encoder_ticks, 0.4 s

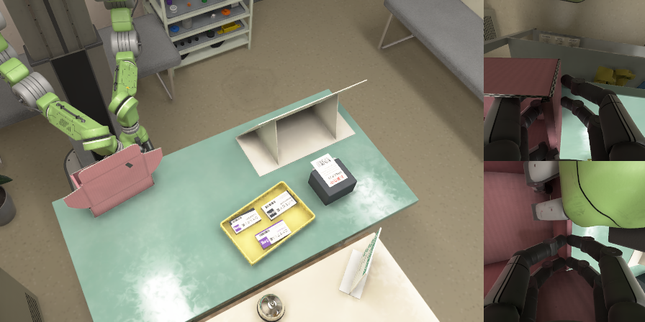R joints -23 -9 72 39 59 -114 -35, 483 76 936, -2 39 -92, -14 91 39, 0, tips 19 -4 145, 18 11 145, -18 9 145, -18 -6 145. L joints -20 -40 69 74 34 -113 -27, 415 90 875, 19 -1 -98, -12 99 -4, 9, tips 18 2 143, 18 -23 144, -18 -21 145, -18 1 144. Torso joints 762. Base. Camera 1343 -23 2266, -46 26 -85, 46 89 3
1785,1945,2870,2488,2722,751,1654,0,19,-4,145,18,11,145,-18,9,145,-18,-6,145,1823,1591,2830,2890,2437,764,1745,9,18,2,143,18,-23,144,-18,-21,145,-18,1,144,762,0,0,2048

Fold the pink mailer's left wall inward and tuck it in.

1784,1945,2845,2490,2698,773,1637,0,18,-1,144,18,1,143,-18,3,143,-18,-3,143,1824,1594,2832,2886,2440,759,1745,5,18,0,143,18,-20,144,-18,-16,144,-18,-5,142,761,0,0,2048
